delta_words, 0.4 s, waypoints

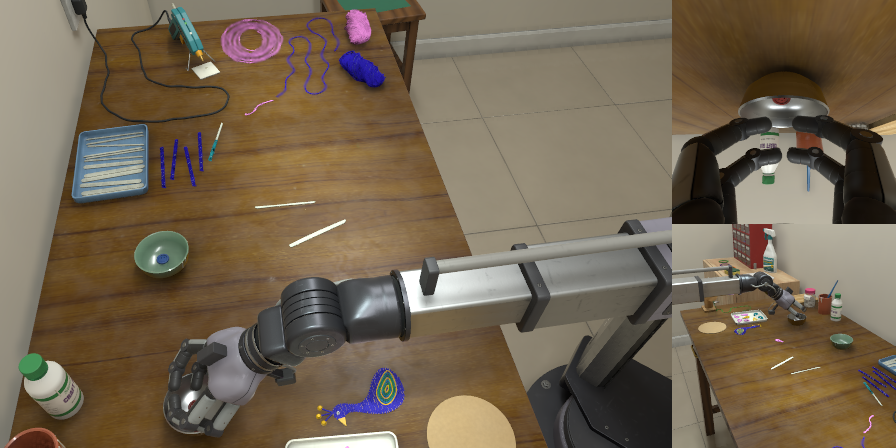R -203 724 302, -73 67 -11, 16 1 -99, 19, tips 18 -19 131, 18 16 131, -18 10 129, -18 -10 129. Camera 1521, 1 77 64, 100 -1 0

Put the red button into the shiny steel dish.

R right 6 up 11 away 29 tipnear 1 cw 2 tipleft 3 open 28t500488500i500515500m500521502r500479502
